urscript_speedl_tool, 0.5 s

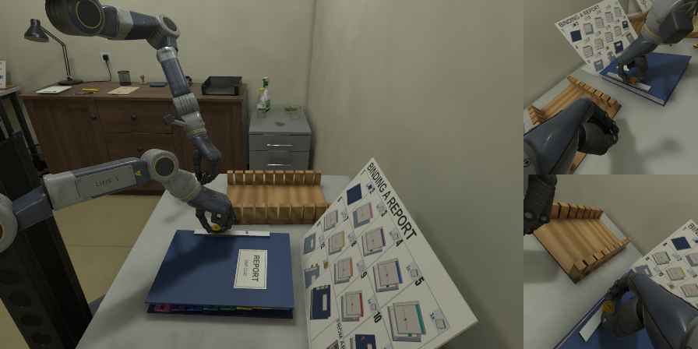R -116 500 630, -1 100 1, 95 0 31, 19, tips 15 30 123, 23 64 124, 6 64 124, -10 43 56, -22 42 50. L -180 462 809, -20 96 -22, -87 -7 49, 0, tips 15 -42 124, 22 -51 126, 4 -49 125, -12 -51 122, -28 -53 109. Base. Camera 561, 0 48 88, 100 -1 0

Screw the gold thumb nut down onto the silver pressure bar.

speedl(in_tool([0.002, 0.001, -0.001, -0.01, 0.00, 1.54]), a=5) # right
rq_move(245) # right
set_thumb([0.000, 0.000, 0.000]) # right
set_index([0.000, 0.000, 0.000]) # right
set_middle([0.000, 0.000, 0.000]) # right
set_ring([0.000, 0.000, 0.000]) # right
set_little([0.000, 0.000, 0.000]) # right
speedl(in_tool([-0.001, 0.000, 0.000, 0.00, 0.00, 0.00]), a=5) # left
rq_move(254) # left
set_thumb([0.000, 0.000, 0.000]) # left
set_index([0.000, 0.000, 0.000]) # left
set_middle([0.000, 0.000, 0.000]) # left
set_ring([0.000, 0.000, 0.000]) # left
set_little([0.000, 0.000, 0.000]) # left
set_base([0.000, 0.000, 0.000])
